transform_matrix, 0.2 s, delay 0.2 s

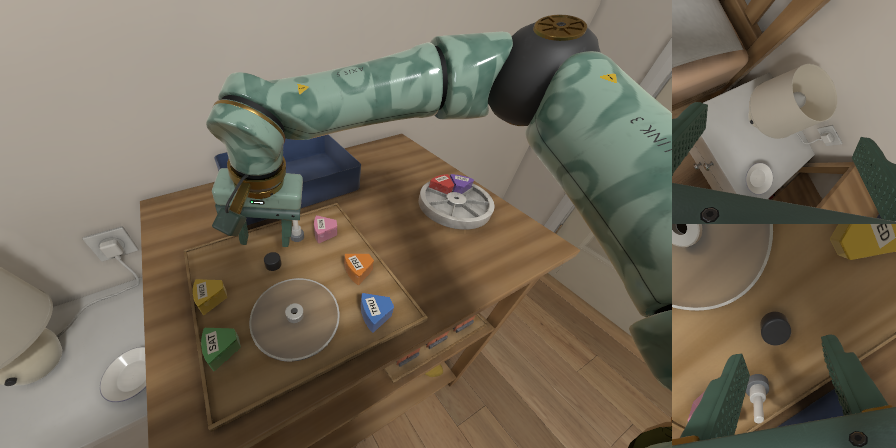R 558 -69 890, 17 6 -98, 39 92 12, 56. L 399 459 1166, 70 29 -66, 65 -63 42, 110. Base. Head -25 43. Camera 213 -35 1223, 66 -31 -68, -42 -91 0
right matrix: -0.908 0.385 0.165 0.558 0.399 0.915 0.060 -0.069 -0.128 0.120 -0.984 0.890; gripper: 0.056
left matrix: 0.295 0.655 0.696 0.399 0.721 -0.630 0.287 0.459 0.627 0.417 -0.658 1.166; gripper: 0.110
base: 0.000 0.000 0.000
head: -0.437 0.749

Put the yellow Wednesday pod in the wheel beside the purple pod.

right matrix: -0.997 0.079 -0.005 0.545 0.079 0.997 0.009 0.025 0.006 0.009 -1.000 0.874
left matrix: 0.296 0.653 0.697 0.399 0.721 -0.631 0.286 0.460 0.626 0.418 -0.658 1.166
